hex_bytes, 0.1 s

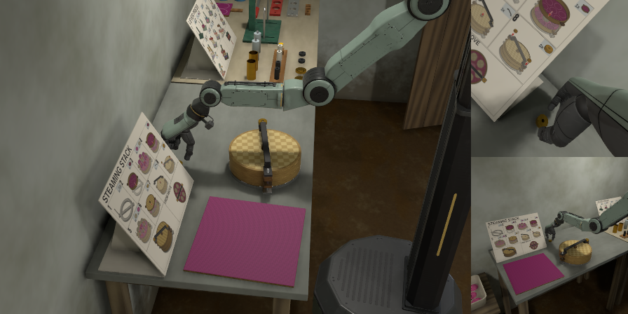R -204 1171 1574, 0 100 0, -100 0 -8, 26, tips 20 25 149, 19 88 150, 8 52 89, -14 49 80. Base. Camera 1214, 0 60 80, 100 0 0

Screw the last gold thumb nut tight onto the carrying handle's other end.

7FF801827800800800C5B800800800800800800800800800800800800800800800
